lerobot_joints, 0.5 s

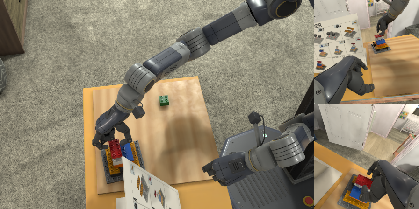R joints 10 60 -46 60 31 -68 45, 684 -50 115, 1 34 -94, 99 -14 -4, 22, tips 17 20 107, 17 70 108, 7 44 68, -10 40 60, -22 40 54. L joints -57 25 69 124 7 -101 -5, 430 119 119, 0 -42 -91, -100 0 0, 31, tips 15 -15 125, 15 -79 125, 6 -44 74, -10 -40 67, -21 -39 60. Torso joints 491. Base. Camera 769 516 1103, -21 -55 -81, -93 37 0
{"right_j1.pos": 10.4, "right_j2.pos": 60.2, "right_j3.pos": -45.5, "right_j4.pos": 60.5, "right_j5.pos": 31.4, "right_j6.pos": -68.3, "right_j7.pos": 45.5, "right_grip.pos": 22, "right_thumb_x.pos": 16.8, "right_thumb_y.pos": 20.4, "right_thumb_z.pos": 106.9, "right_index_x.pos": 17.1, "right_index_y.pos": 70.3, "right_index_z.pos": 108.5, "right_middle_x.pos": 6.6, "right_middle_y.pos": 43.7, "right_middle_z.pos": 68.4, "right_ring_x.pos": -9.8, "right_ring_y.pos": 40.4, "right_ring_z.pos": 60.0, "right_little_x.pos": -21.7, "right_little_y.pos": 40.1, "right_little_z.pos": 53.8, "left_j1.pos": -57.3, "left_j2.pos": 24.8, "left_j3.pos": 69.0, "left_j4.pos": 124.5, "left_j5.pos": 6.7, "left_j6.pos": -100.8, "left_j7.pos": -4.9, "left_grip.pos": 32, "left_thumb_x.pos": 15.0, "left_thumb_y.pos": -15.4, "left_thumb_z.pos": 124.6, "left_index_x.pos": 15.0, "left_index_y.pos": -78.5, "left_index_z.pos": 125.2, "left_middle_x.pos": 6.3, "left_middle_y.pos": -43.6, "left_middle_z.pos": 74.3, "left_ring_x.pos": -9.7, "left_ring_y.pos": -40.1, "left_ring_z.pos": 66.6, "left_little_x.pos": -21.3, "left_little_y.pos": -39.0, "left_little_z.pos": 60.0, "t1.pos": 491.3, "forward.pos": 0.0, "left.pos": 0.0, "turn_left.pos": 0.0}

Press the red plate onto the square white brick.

{"right_j1.pos": 8.3, "right_j2.pos": 62.8, "right_j3.pos": -46.8, "right_j4.pos": 57.4, "right_j5.pos": 30.7, "right_j6.pos": -71.4, "right_j7.pos": 44.3, "right_grip.pos": 12, "right_thumb_x.pos": 17.8, "right_thumb_y.pos": 28.4, "right_thumb_z.pos": 106.2, "right_index_x.pos": 16.9, "right_index_y.pos": 64.2, "right_index_z.pos": 107.6, "right_middle_x.pos": 6.6, "right_middle_y.pos": 44.0, "right_middle_z.pos": 74.2, "right_ring_x.pos": -10.0, "right_ring_y.pos": 40.5, "right_ring_z.pos": 66.4, "right_little_x.pos": -20.9, "right_little_y.pos": 38.8, "right_little_z.pos": 59.2, "left_j1.pos": -57.3, "left_j2.pos": 24.8, "left_j3.pos": 69.0, "left_j4.pos": 124.5, "left_j5.pos": 6.7, "left_j6.pos": -100.8, "left_j7.pos": -4.9, "left_grip.pos": 32, "left_thumb_x.pos": 14.9, "left_thumb_y.pos": -15.3, "left_thumb_z.pos": 124.6, "left_index_x.pos": 15.1, "left_index_y.pos": -78.6, "left_index_z.pos": 125.2, "left_middle_x.pos": 6.3, "left_middle_y.pos": -43.4, "left_middle_z.pos": 74.8, "left_ring_x.pos": -9.7, "left_ring_y.pos": -40.1, "left_ring_z.pos": 66.8, "left_little_x.pos": -21.0, "left_little_y.pos": -38.8, "left_little_z.pos": 60.3, "t1.pos": 491.4, "forward.pos": -0.2, "left.pos": -0.1, "turn_left.pos": 0.0}
